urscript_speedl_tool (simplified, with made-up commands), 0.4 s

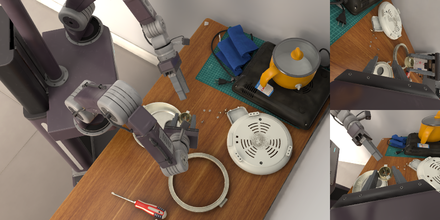R -28 1253 585, 12 58 81, 99 0 -15, 48. L -31 1286 702, 35 70 -62, -17 -61 -78, 50. Camera 2165, -7 89 44, 100 8 0

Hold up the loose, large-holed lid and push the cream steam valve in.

right: speedl(in_tool([0.000, 0.000, 0.000, 0.00, 0.00, 0.00]), a=5)
right: rq_move(153)
left: speedl(in_tool([-0.101, -0.051, -0.080, 0.13, -0.22, 0.64]), a=5)
left: rq_move(214)
